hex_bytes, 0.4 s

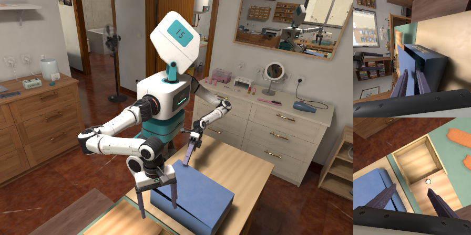R -20 692 533, 12 99 -9, -94 8 -33, 104. L 93 789 886, -33 42 -85, 3 90 44, 27. Base. Camera 924, 3 50 87, 100 -6 0

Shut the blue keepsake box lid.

8008008008008008003007C784076E7FE803818C9A800800800
